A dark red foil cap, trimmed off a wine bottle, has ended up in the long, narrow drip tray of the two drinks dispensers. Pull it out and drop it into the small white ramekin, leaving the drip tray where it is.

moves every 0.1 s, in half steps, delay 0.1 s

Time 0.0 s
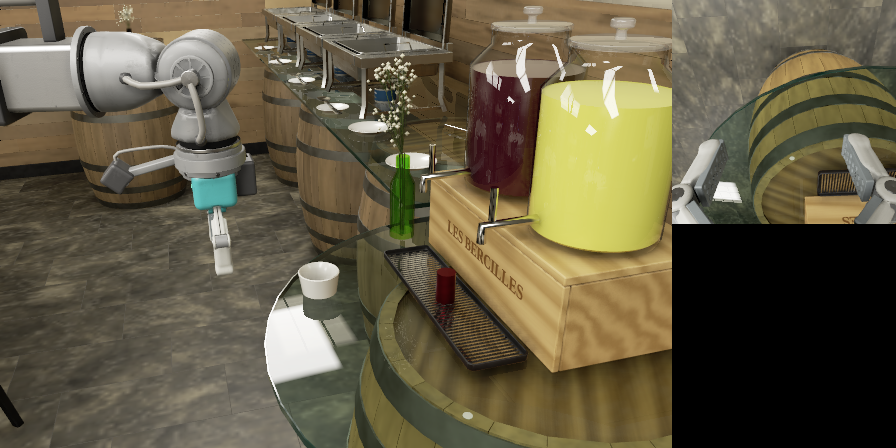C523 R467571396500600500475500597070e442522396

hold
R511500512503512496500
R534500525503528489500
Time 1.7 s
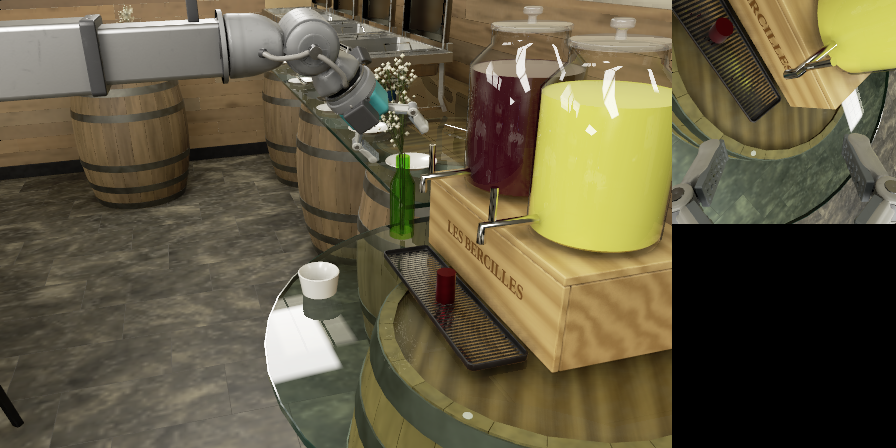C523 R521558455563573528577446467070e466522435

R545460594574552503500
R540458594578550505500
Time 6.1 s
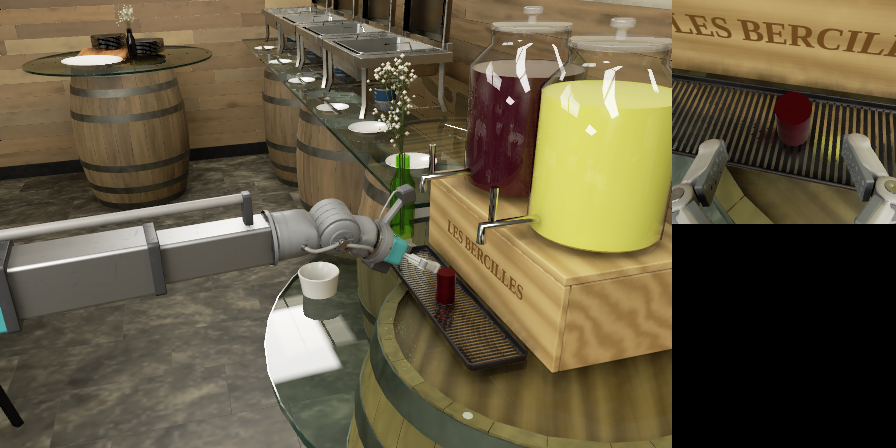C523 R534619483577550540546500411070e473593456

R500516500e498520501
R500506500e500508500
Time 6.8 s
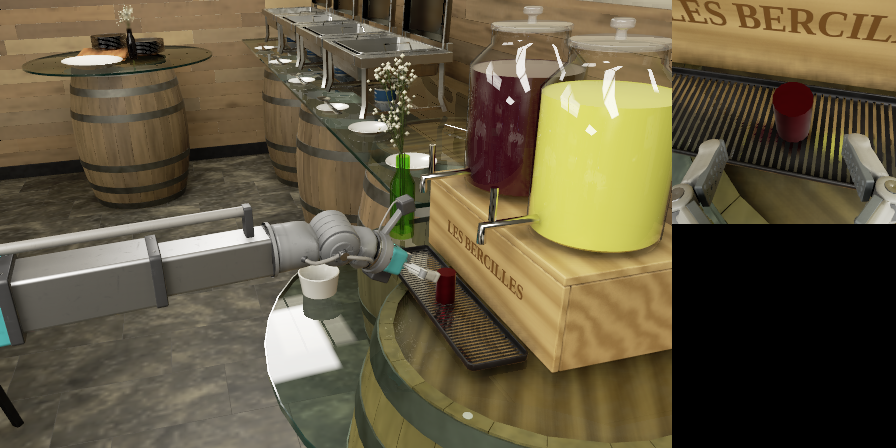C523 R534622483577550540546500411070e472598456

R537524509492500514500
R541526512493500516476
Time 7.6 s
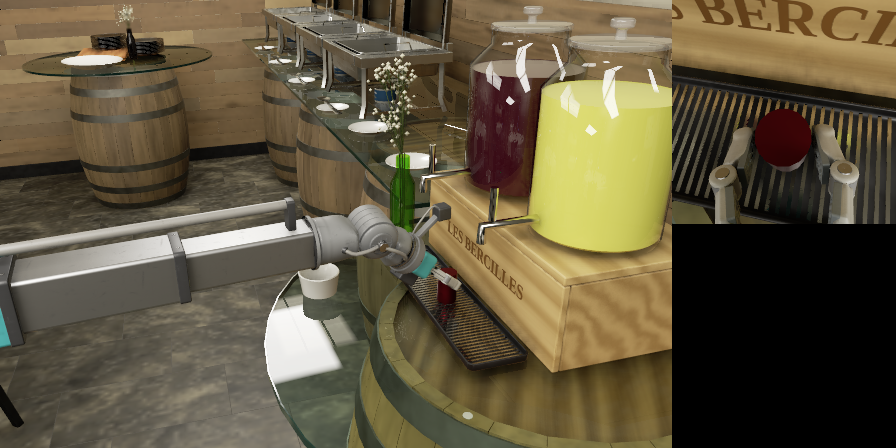C523 R544630486569564535545500411035e487598461

hold
R500500500500500500490
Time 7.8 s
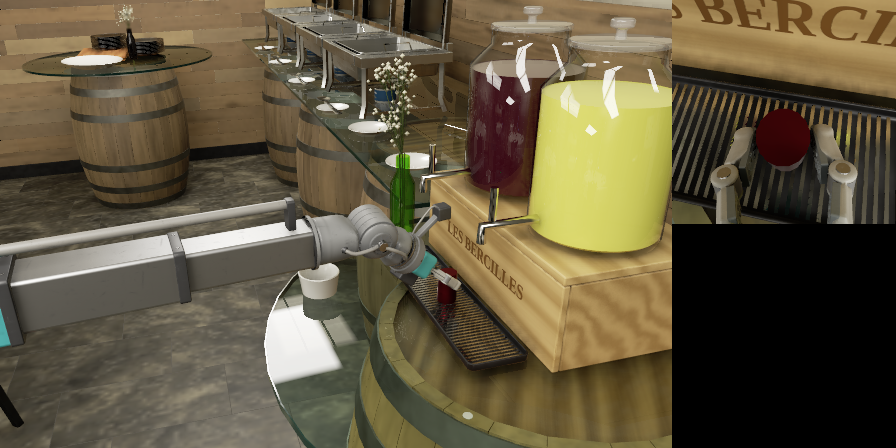C523 R544630486569564535545500411034e487598461

R500498500502500499500
R496484497506500490500
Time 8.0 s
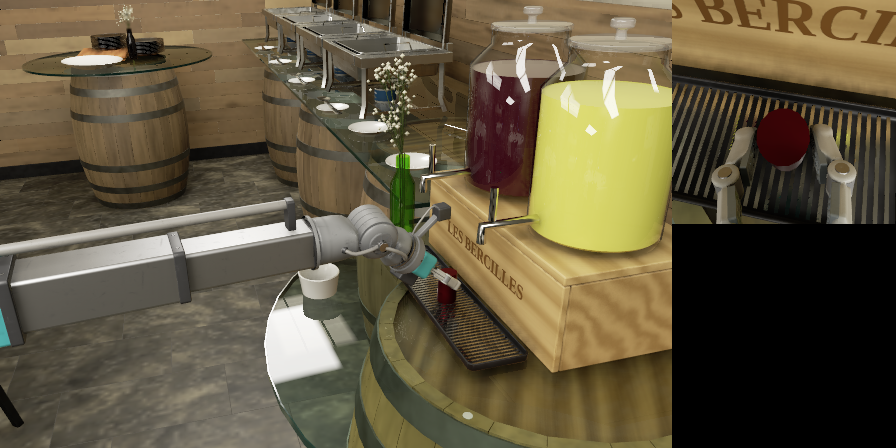C523 R544629486569564535545500411032e487598461

R492466498512500480505
R485456494513500474500
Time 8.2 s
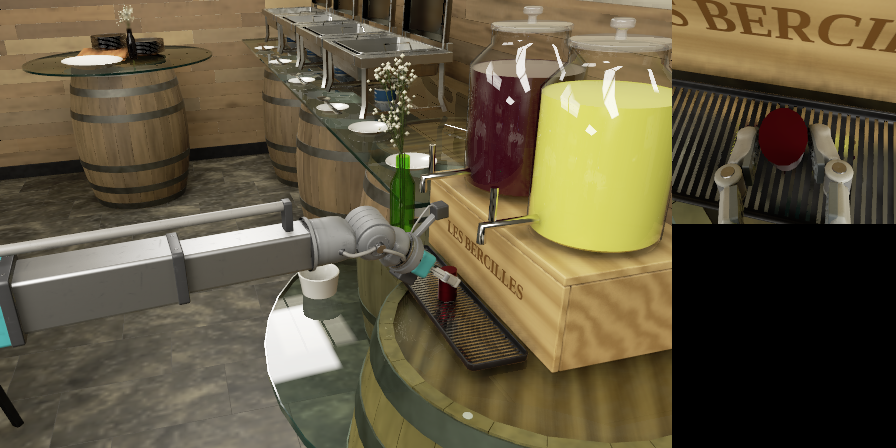C523 R544626485573557538545500411031e484598460

R477456495513500474500
R454464503512498480500
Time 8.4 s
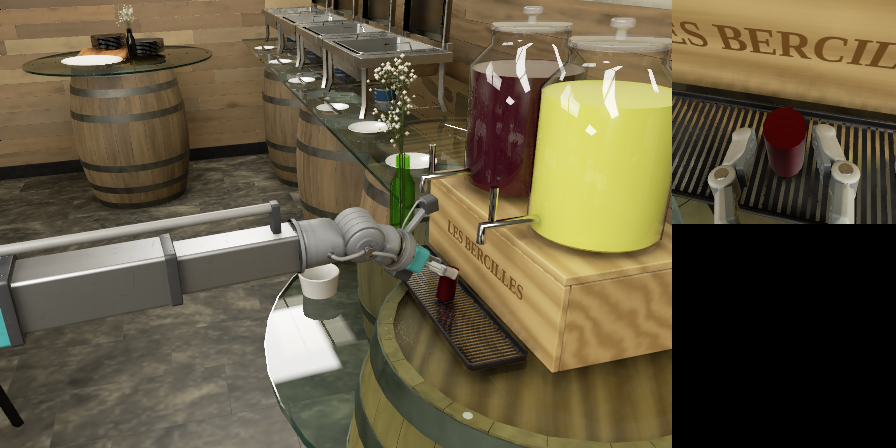C523 R542623485577550539545500411037e482598459

R432470510509496484497
R414480518506494490500
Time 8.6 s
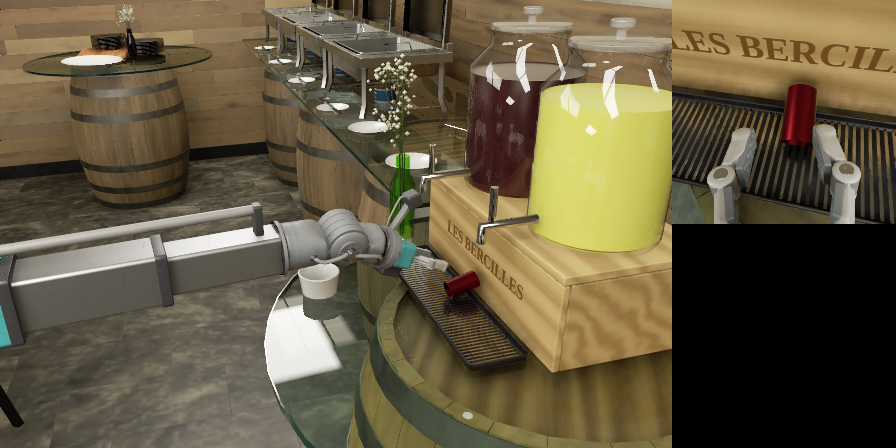C523 R534618486581541543547500412037e471598457

R402494522501492497500
R398498522500492500500
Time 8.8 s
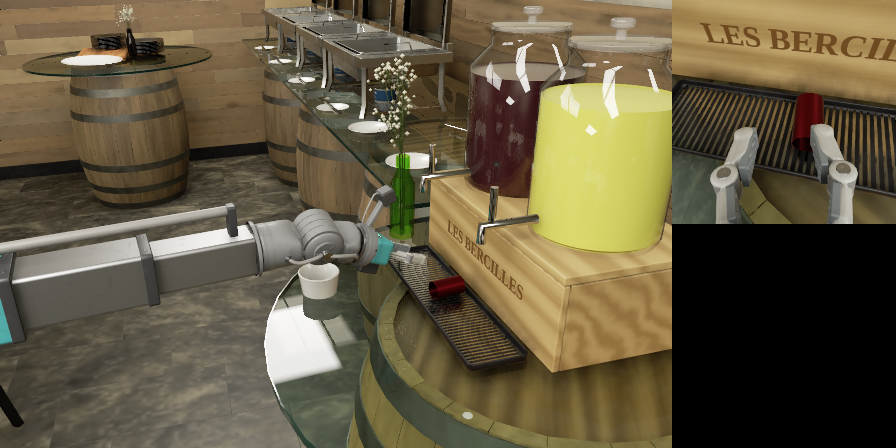C523 R526618488580539545549500413034e466598457

R400498521500492500500
R401498520500492500500
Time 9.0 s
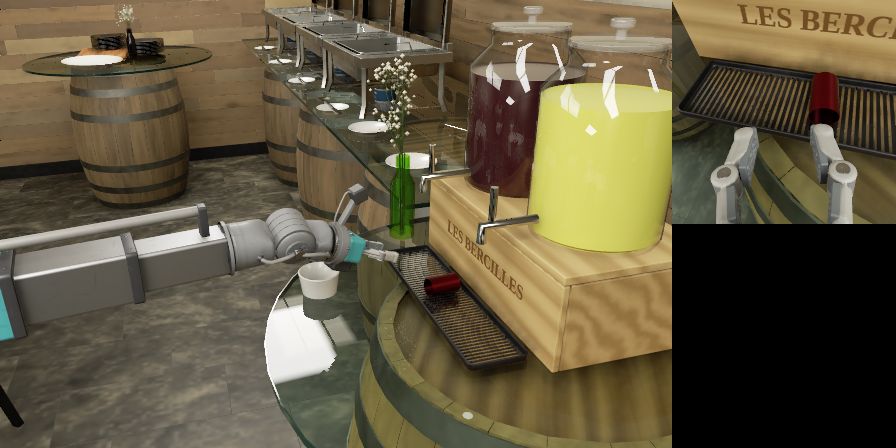C523 R515618490579539547551500414034e456598458

R401498520500492500500
R406500520501492502500
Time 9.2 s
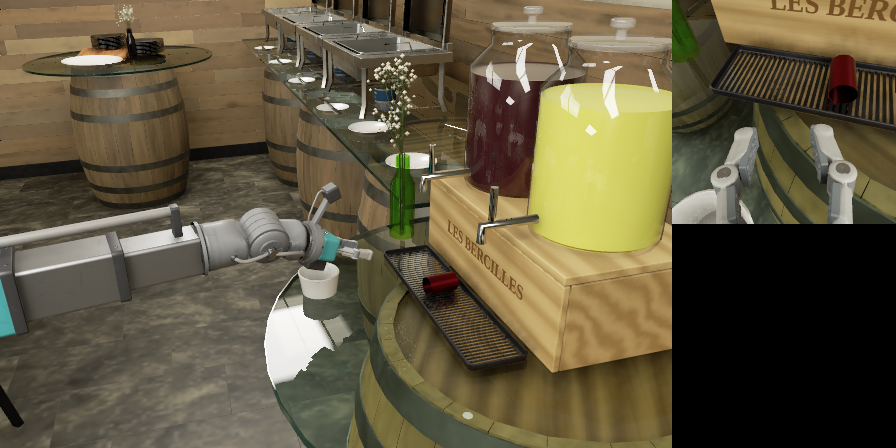C523 R504617492578539549553500415034e446598458

R416502517499492503500
R436502512498494501500
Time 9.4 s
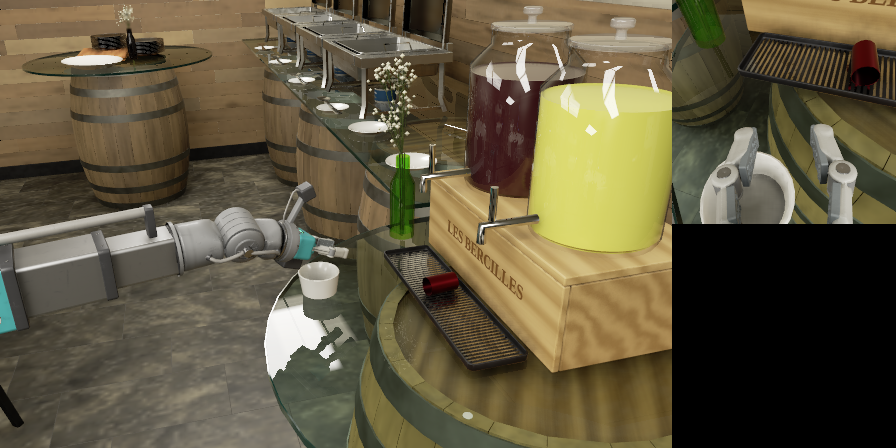C523 R494618495576539552556501417034e436598459

R456498511500494500500
R477498508
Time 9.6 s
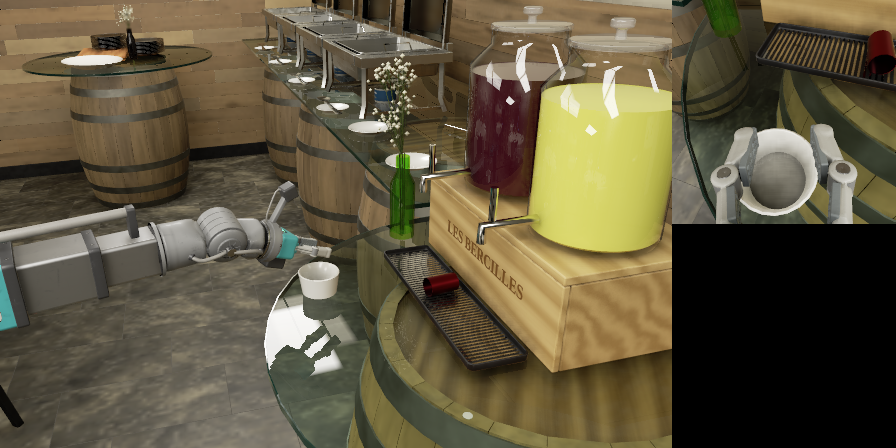C523 R486618496575539554558500419034e428598459

hold
R500500500
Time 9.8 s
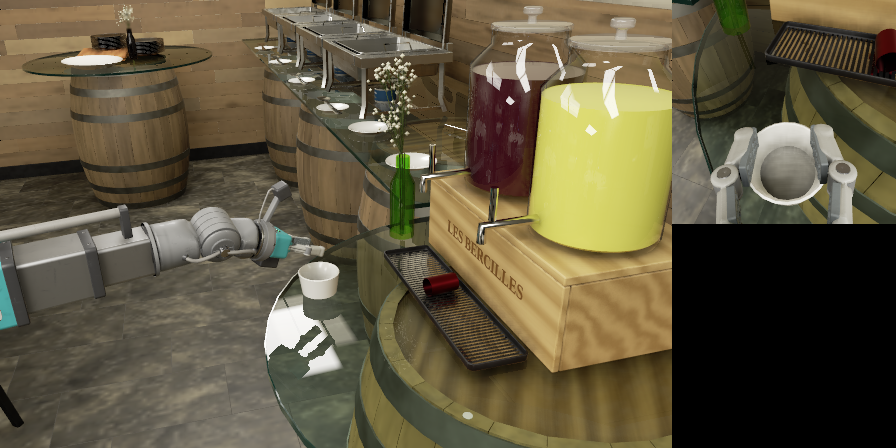C523 R486618497574539554559500419034e427598459

hold
R504502498498500501526
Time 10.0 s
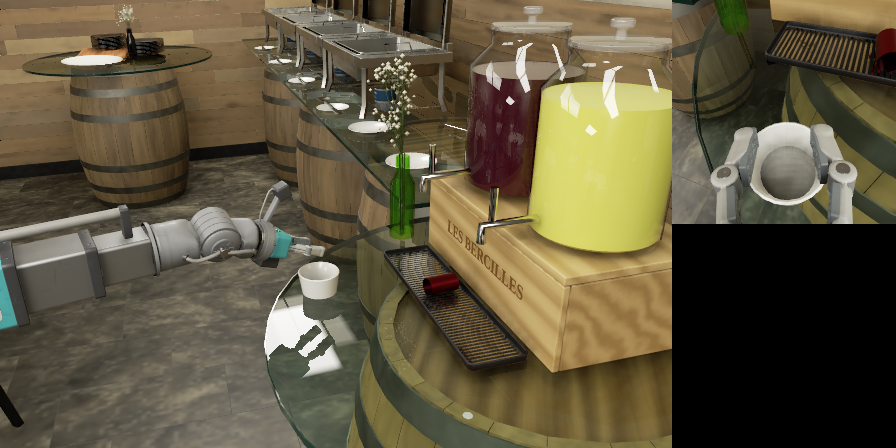C523 R486618496574539554559500419034e427598459

R524502494498502501500
R548506487497506504500
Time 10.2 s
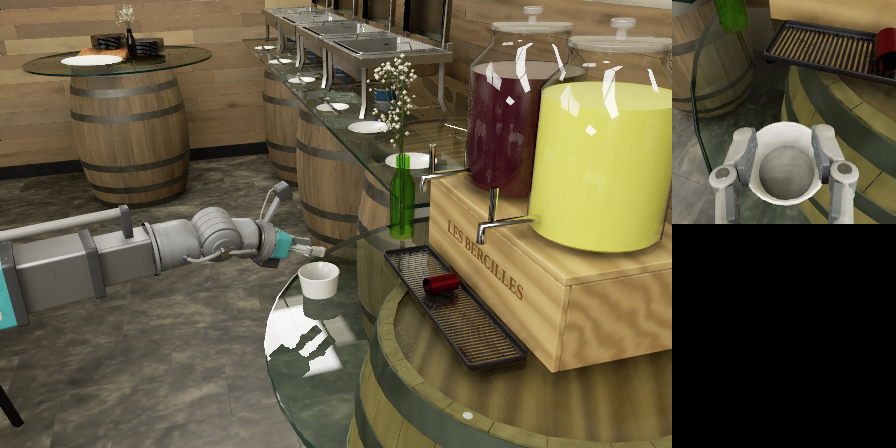C523 R486618496574540554558500419038e427598459

R574508482496508505500
R594508476496510505500
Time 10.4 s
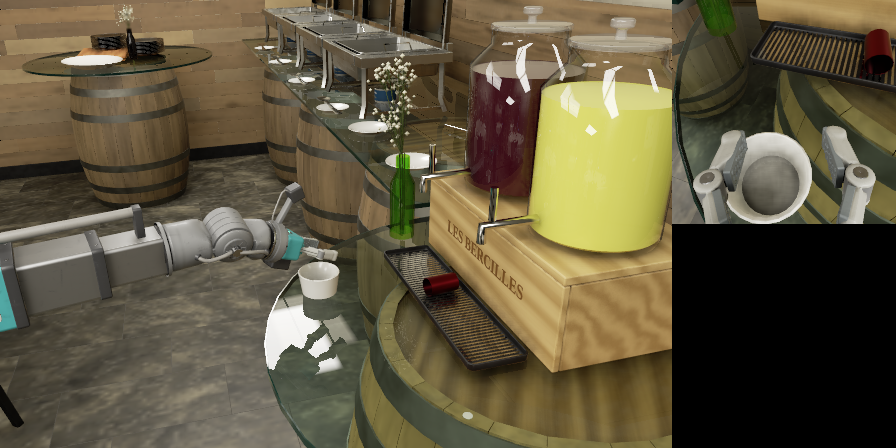C523 R493619495575542551556500417052e432598459

R602512474495510507500
R605512474495510507500
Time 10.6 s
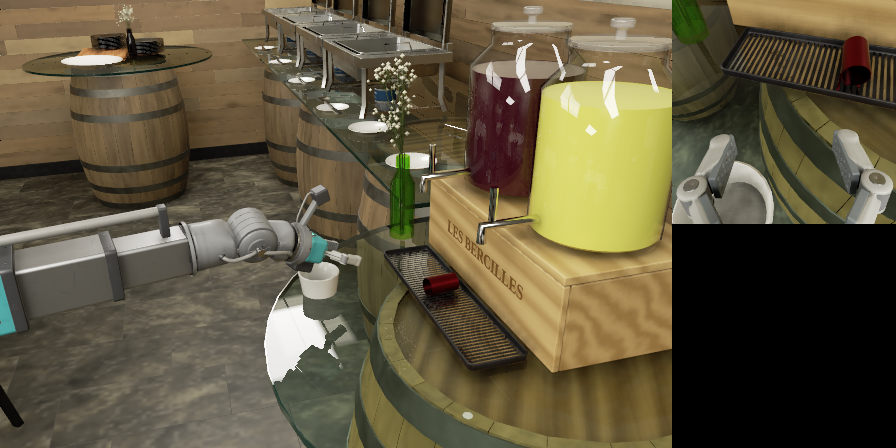C523 R507620491576545547553500415060e447598458

R604512477495510507500
R602516483494508510500
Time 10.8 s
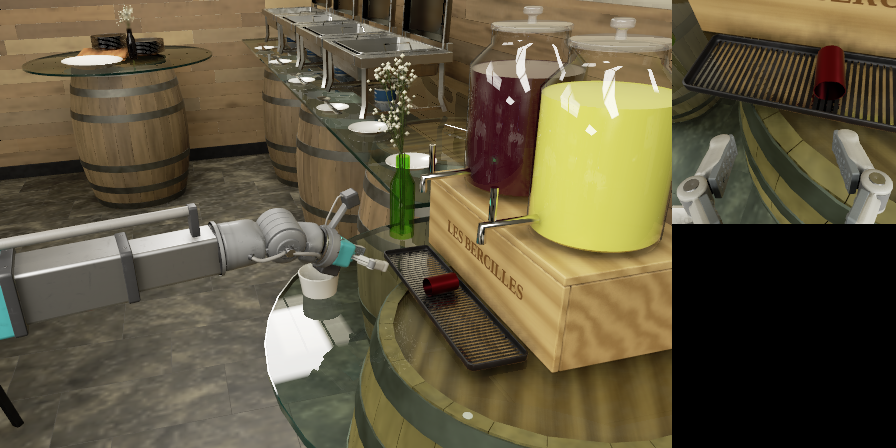C523 R515621489577547544550500414060e452598458

R599516498494506510500
R588520511493504513500
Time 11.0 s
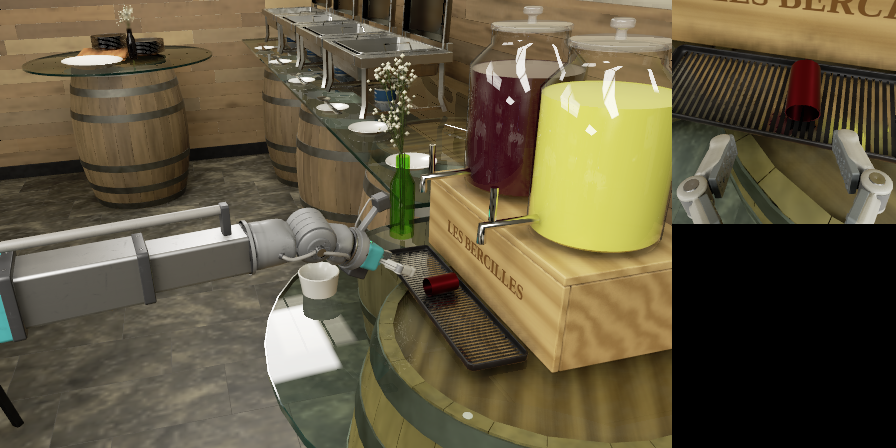C523 R529624488575551541548500412060e469598460

R570516519494502510500
R546512518495502507500
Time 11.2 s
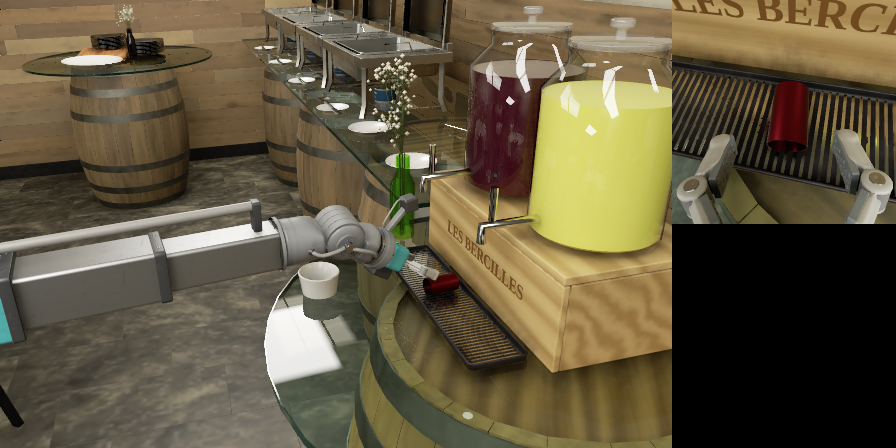C523 R538626490573556539547500412060e478598462

R522504511
R506500503
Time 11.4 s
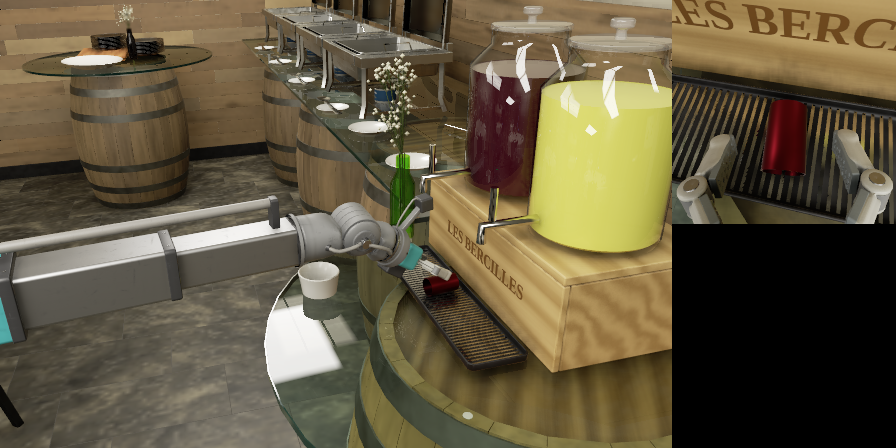C523 R541626491573557538546500411060e482598464

hold
hold
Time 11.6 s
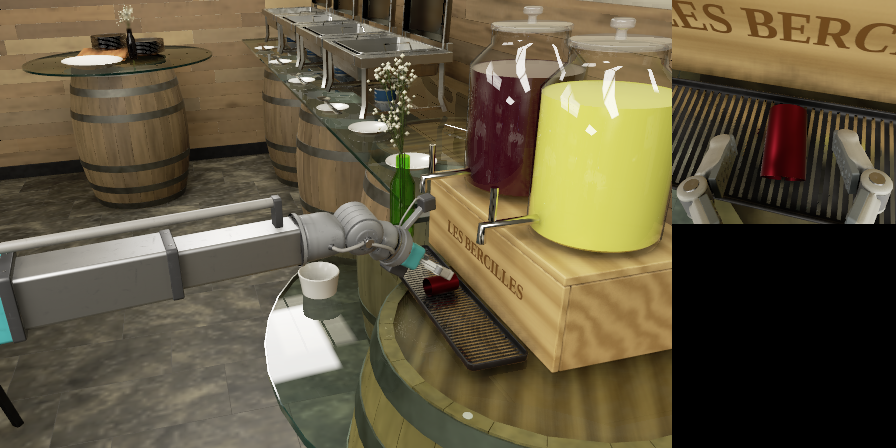C523 R541626491573557538546500411060e482598464

R498502501
R498510501e500510500
R498526501e500524500
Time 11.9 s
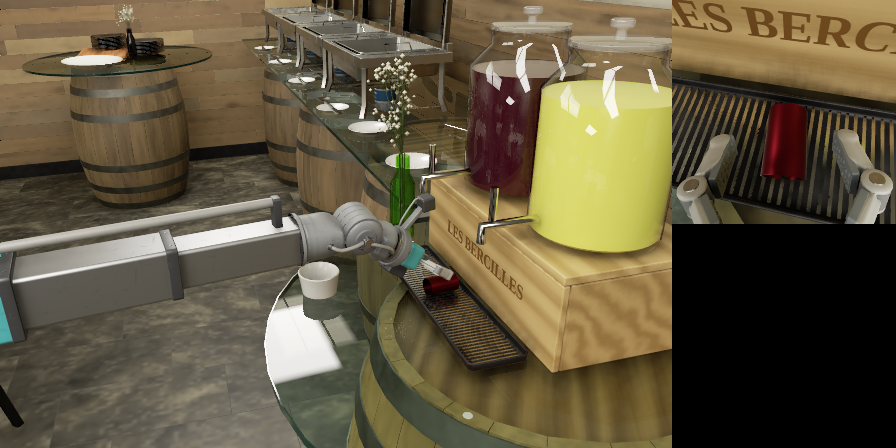C523 R541627491573557538546500411060e482599464

R500540500e502538499
R500542500e502542499
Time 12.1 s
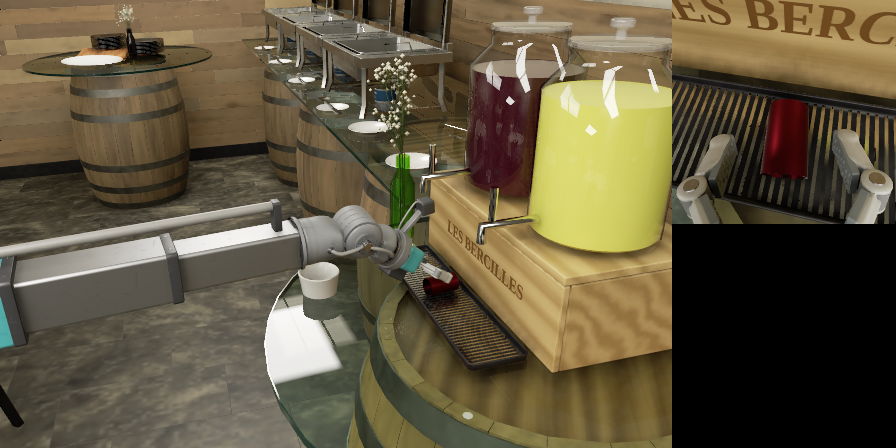C523 R540630491573557538546500411060e482604465

R500532500e502532499
R500516500e502516499
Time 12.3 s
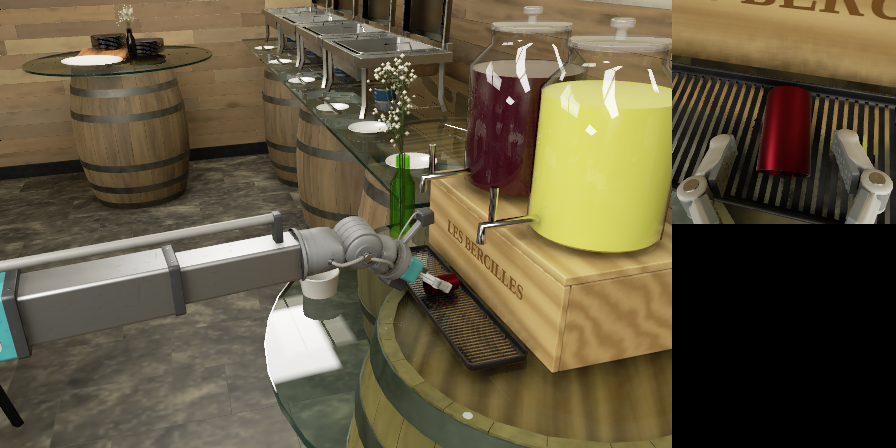C523 R541634491573557538546500411060e482606465

hold
hold
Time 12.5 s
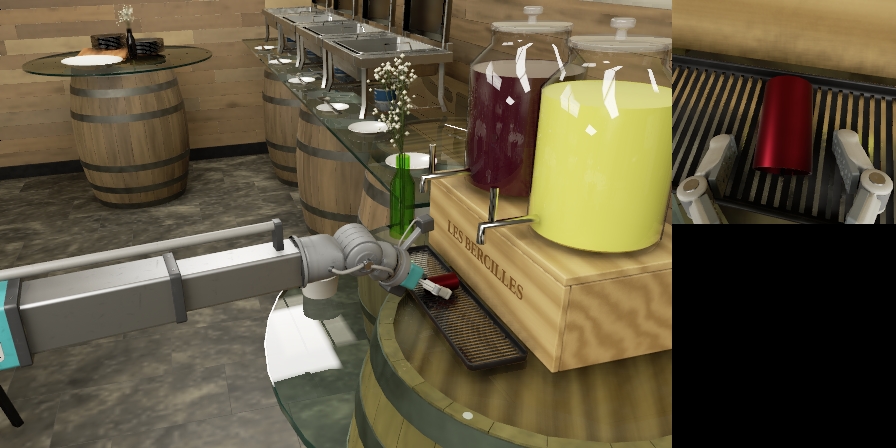C523 R541636491573557538546500411060e482608465

hold
hold
R500498500500500500474
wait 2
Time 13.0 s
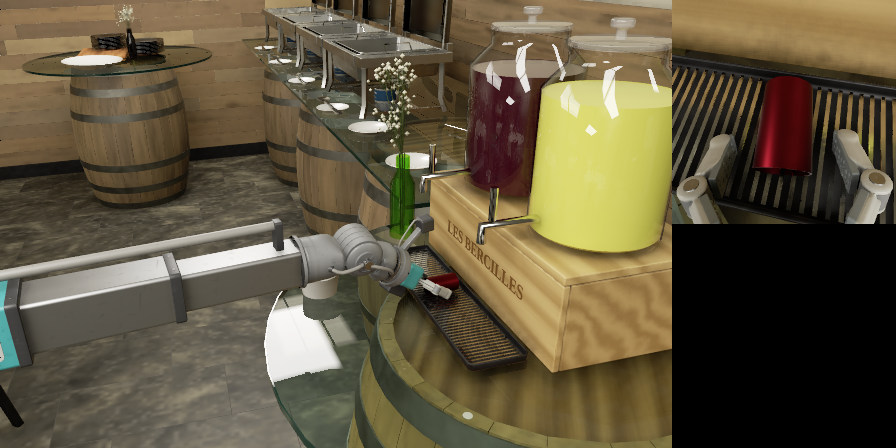C523 R541636491573557538546500411060e482608465

hold
hold
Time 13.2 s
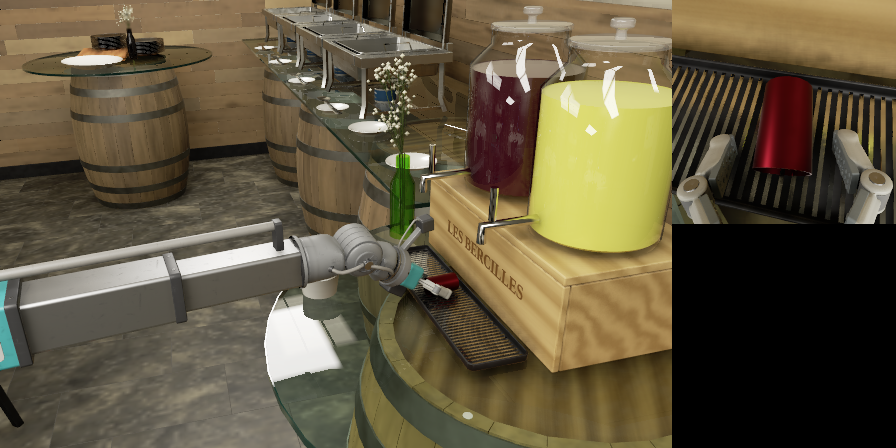C523 R541636491573557538546500411059e482608465

hold
hold
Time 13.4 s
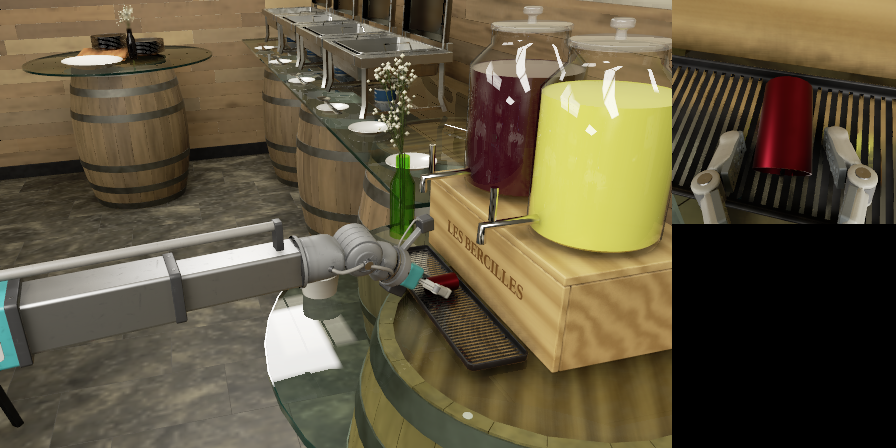C523 R541636491573557538546500411042e482608465

hold
R499502498499500503497
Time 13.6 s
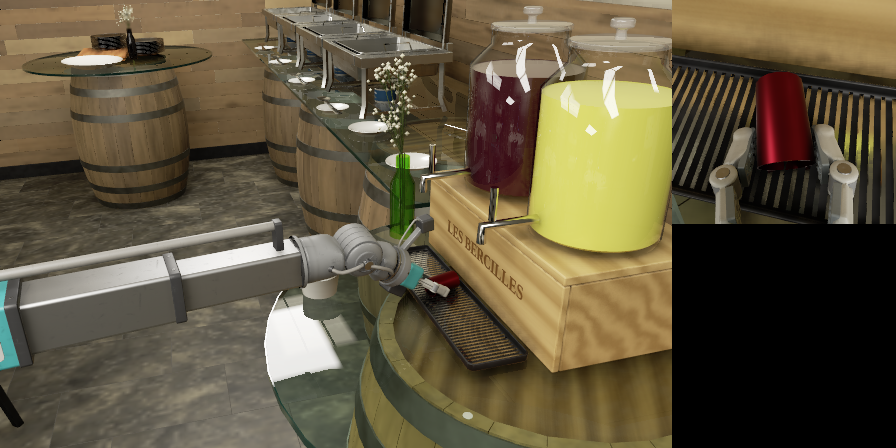C523 R541636491573557538546500411035e482608465

hold
R500500500500500500490
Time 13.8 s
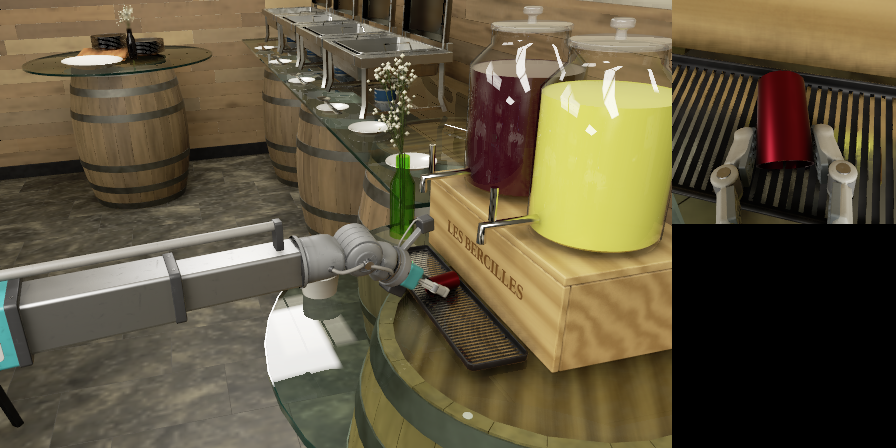C523 R540636491572558538546500411033e482608464

hold
R500500500500500500504
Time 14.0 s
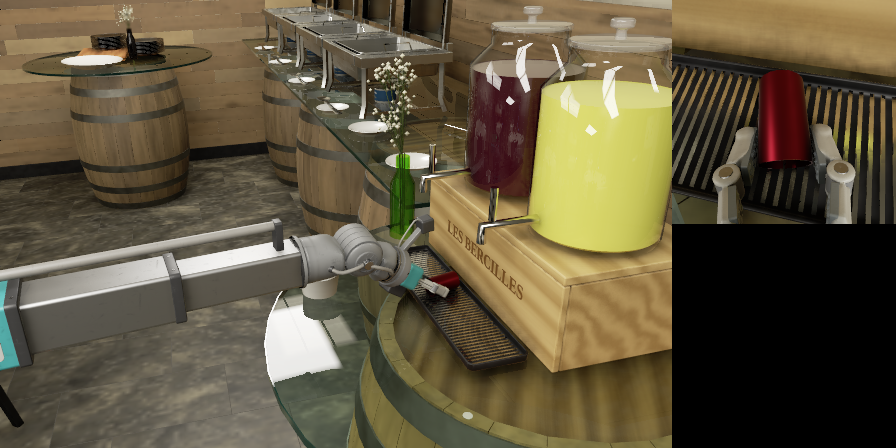C523 R540636491572558538546500411031e482608464

hold
hold
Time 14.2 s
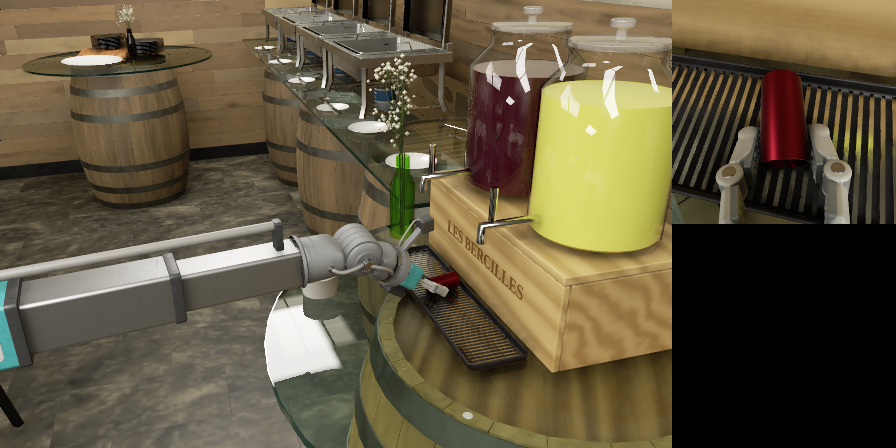C523 R541636491572558538546500411033e482608464

R500498500
hold
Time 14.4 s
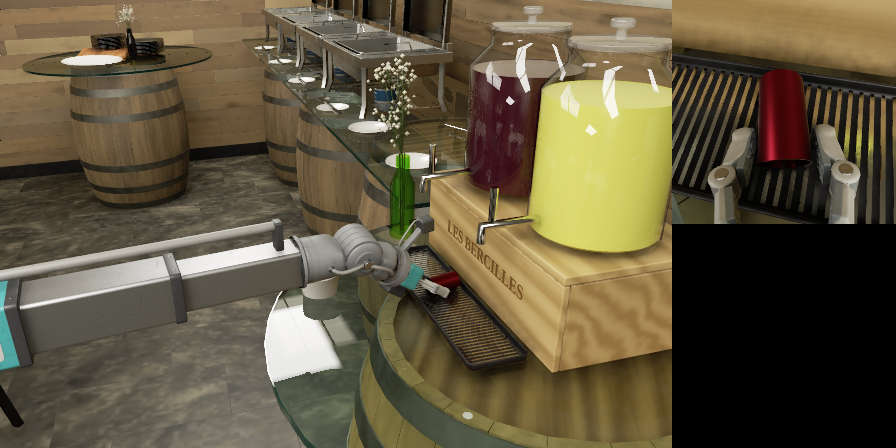C523 R541636491573557538546500411036e482608464

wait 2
R500498500
R500488500500500500497e500488500
R500472500e500472500
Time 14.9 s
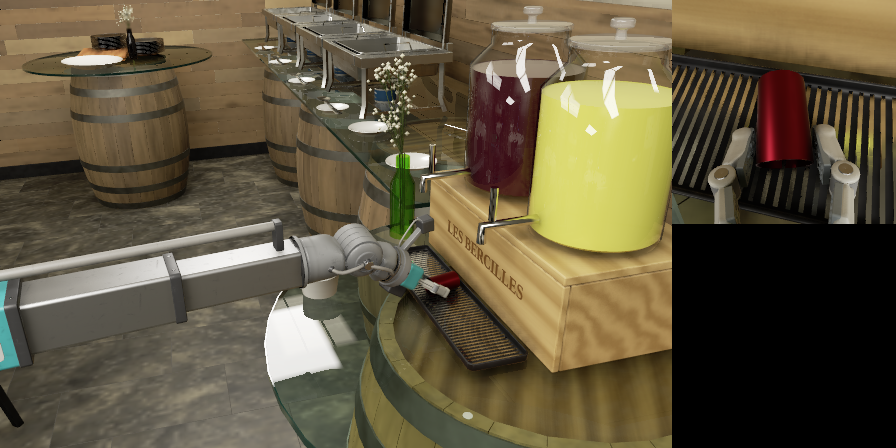C523 R541636491573557538546500411036e482608464

R498458501e500460500
R498448501e497456499
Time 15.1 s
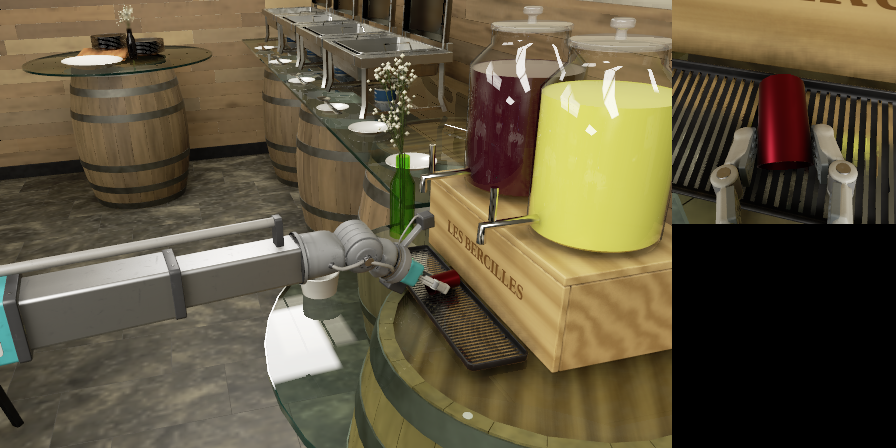C523 R541632491573557538546500411034e482603464

R500444500e496456497
R500446500e499456498
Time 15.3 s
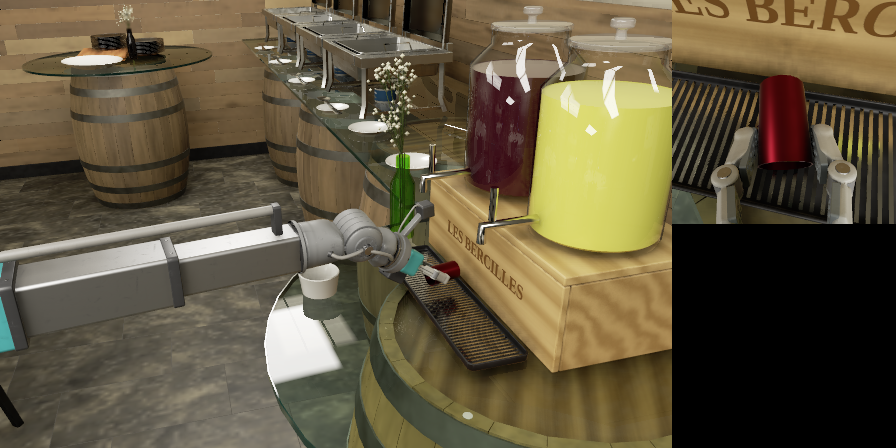C523 R540628491573557538546500411034e481600464

R500448500e499456498
R500450500e499458498
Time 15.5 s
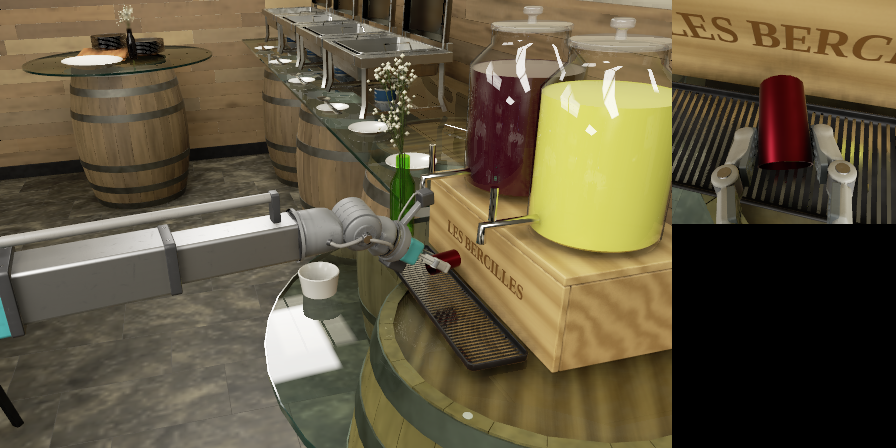C523 R540621491573556538546500411034e481593464

R500450500e499458498
R500450500e499458498
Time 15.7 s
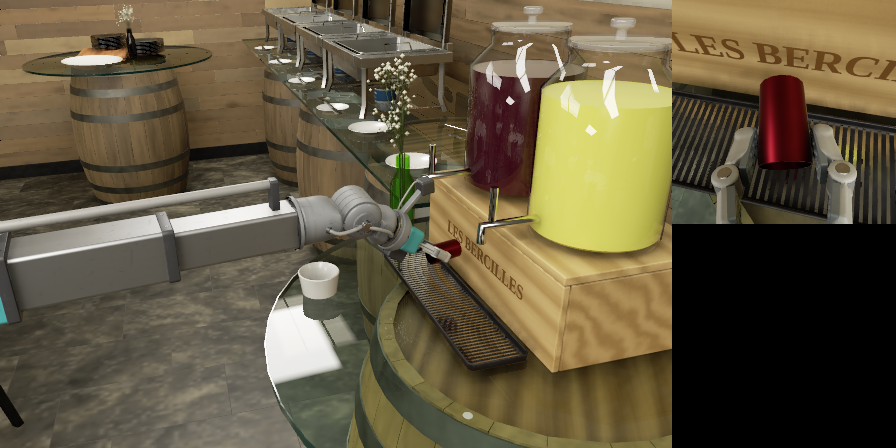C523 R540618491573556538546500411034e481590464

R500452500e502456499
R500462500e503458501
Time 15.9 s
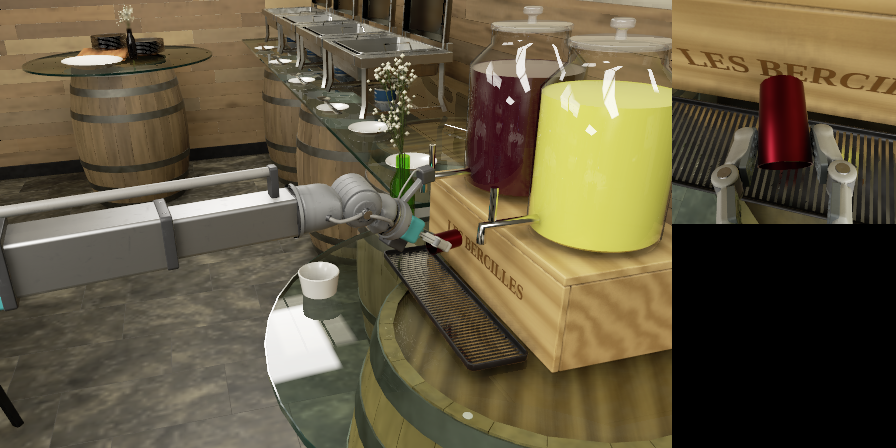C523 R540611491573556538546500411034e481583464

R500476500e503472501
hold
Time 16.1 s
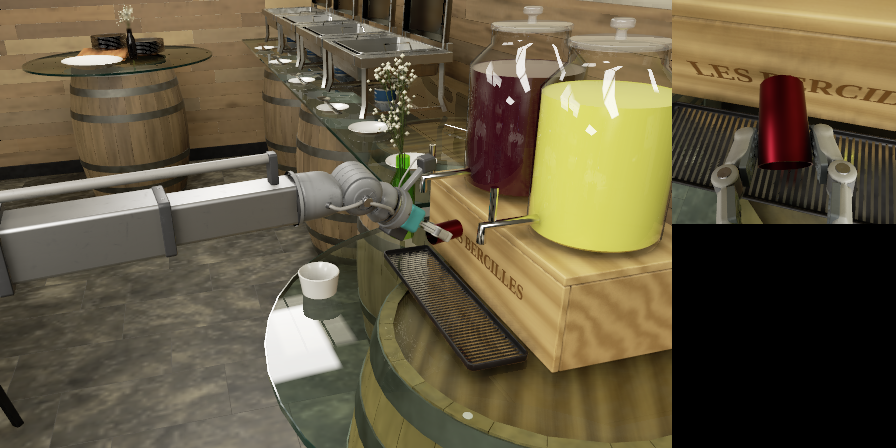C523 R541608491573557538546500411034e482580464

hold
hold
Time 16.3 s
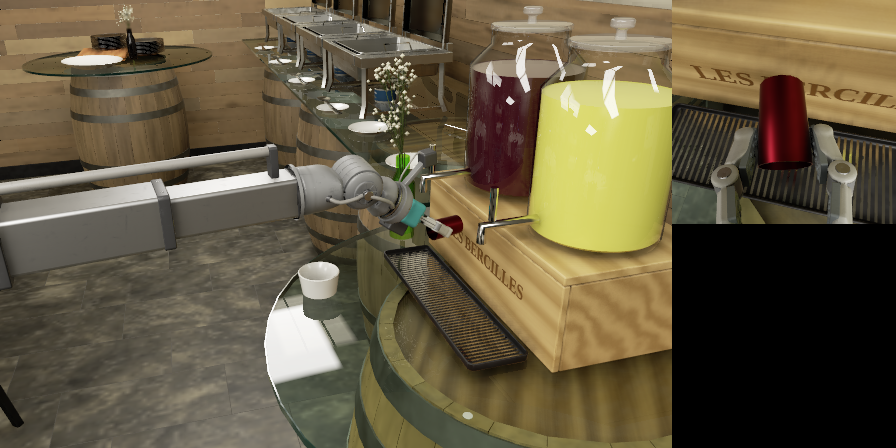C523 R541607491572558538546500411034e482579465

hold
R483504494497498504500
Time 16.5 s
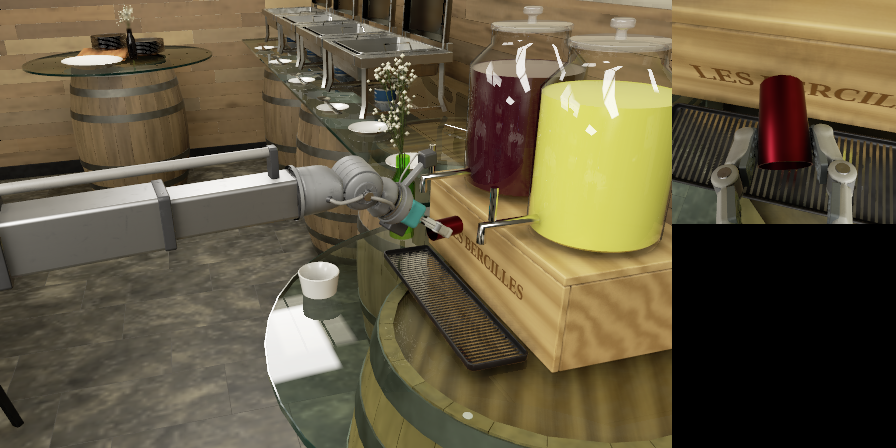C523 R541607491572558538546500411034e482579465

R465510485495498507500
R441514484494496510500
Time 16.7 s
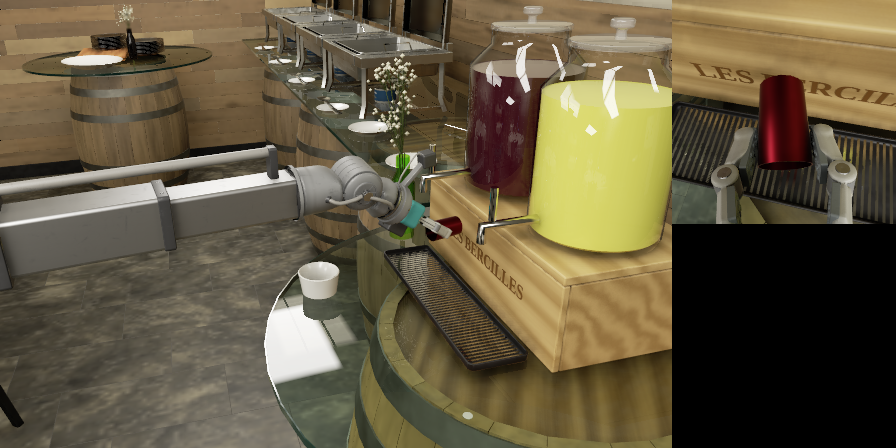C523 R539608491572559538547500412034e481579464

R424518487493494513500
R414518497493492513500
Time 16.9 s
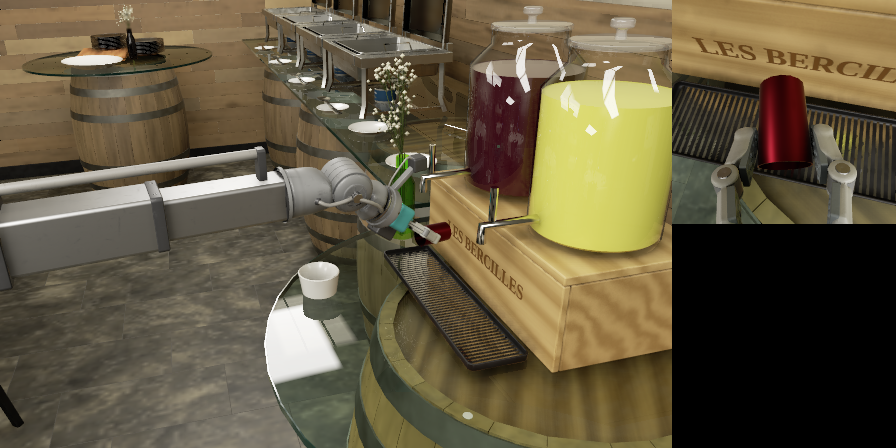C523 R533610489569562538548500412034e476579462

R409516504493492513500
R406518511492490514500
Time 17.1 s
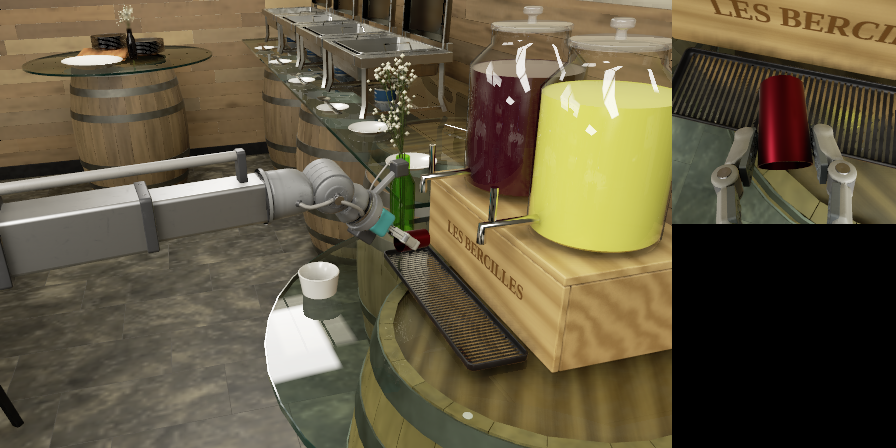C523 R521612489564567538551500414034e465579462

R406518515492490514500
R408518516492490514500
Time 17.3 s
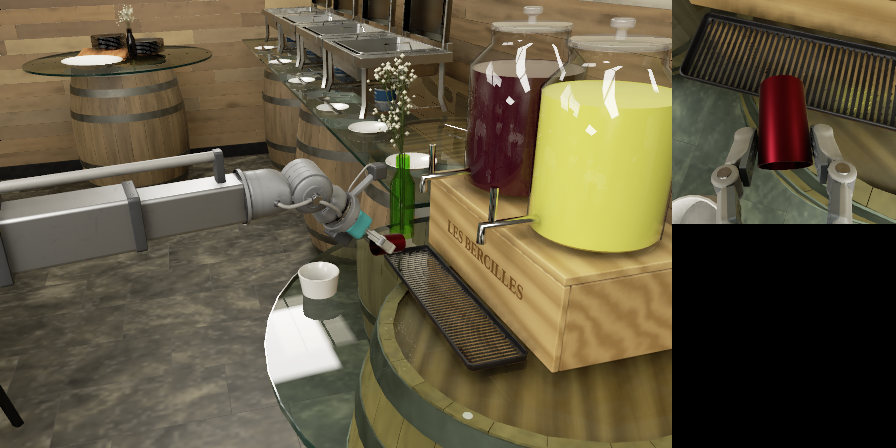C523 R511614490559571538555500416034e457579463

R413516516491488512500
R417516516491488512500
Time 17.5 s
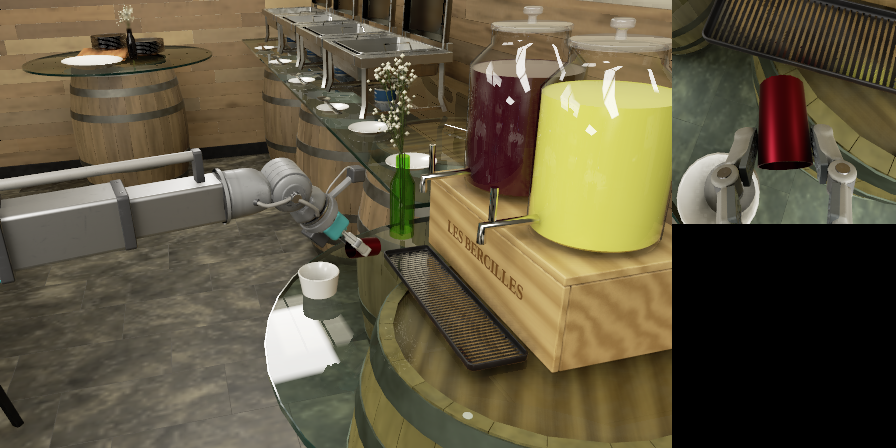C523 R503615491555574538557500418034e453579463

R428514514492490511500
R445510512494492510500
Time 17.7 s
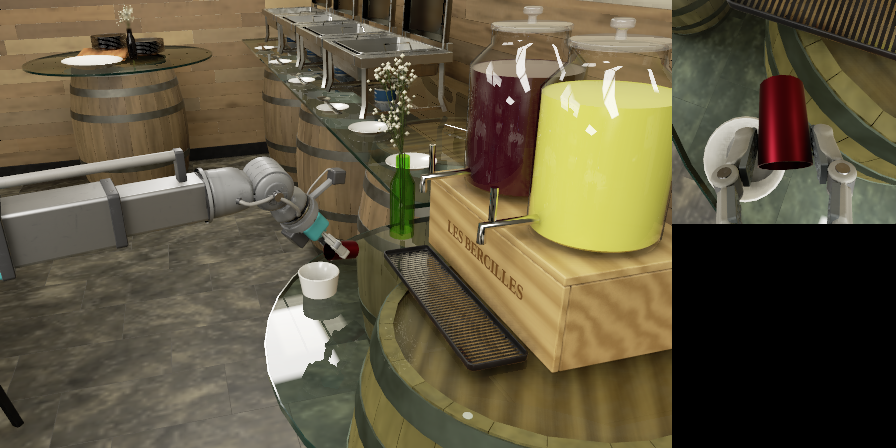C523 R494617493550578538560500420034e447579464

R462510505493494508500
hold
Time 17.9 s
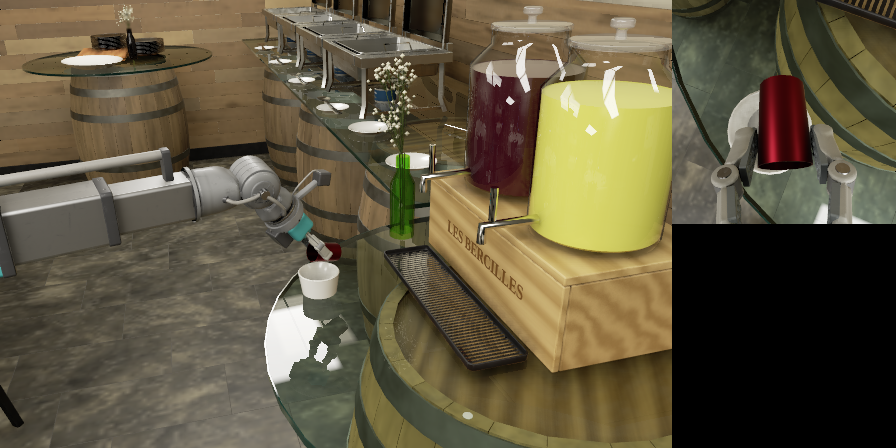C523 R487618495547580537563500422034e442579466

R496500502
hold
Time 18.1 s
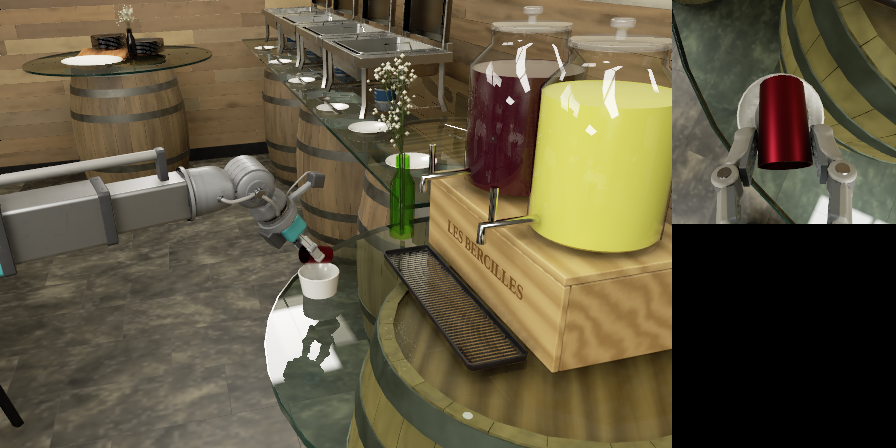C523 R485619495544582536564499423034e441579466

hold
R498512501492500511500
